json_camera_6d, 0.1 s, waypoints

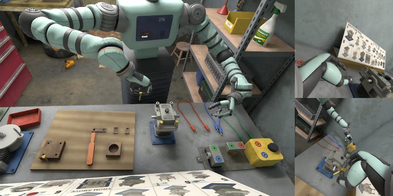R -25 -13 618, -7 69 72, 99 11 -1, 3, tips 14 27 90, 16 48 92, 5 37 53. L 281 57 693, -98 20 9, -9 -72 69, 12, tips 13 -22 104, 13 -56 105, 5 -37 62. Base. Camera 678, 6 -69 -72
{"right": {"position": [-0.025, -0.013, 0.618], "rotation": [0.087, -0.719, 0.690, 0.994, 0.113, -0.009], "gripper": 0.003, "thumb": [0.014, 0.027, 0.090], "index": [0.016, 0.048, 0.092], "middle": [0.005, 0.037, 0.053]}, "left": {"position": [0.281, 0.057, 0.693], "rotation": [-0.199, -0.662, -0.723, -0.086, -0.723, 0.685], "gripper": 0.012, "thumb": [0.013, -0.022, 0.104], "index": [0.013, -0.056, 0.105], "middle": [0.005, -0.037, 0.062]}, "base": [0.000, 0.000, 0.000]}

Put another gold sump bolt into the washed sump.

{"right": {"position": [0.059, -0.025, 0.640], "rotation": [-0.145, -0.724, 0.674, 0.988, -0.065, 0.143], "gripper": 0.000, "thumb": [0.016, 0.032, 0.088], "index": [0.017, 0.042, 0.089], "middle": [0.005, 0.038, 0.053]}, "left": {"position": [0.280, 0.057, 0.693], "rotation": [-0.198, -0.662, -0.723, -0.086, -0.723, 0.686], "gripper": 0.011, "thumb": [0.013, -0.022, 0.104], "index": [0.012, -0.056, 0.105], "middle": [0.005, -0.037, 0.063]}, "base": [0.000, 0.000, 0.000]}
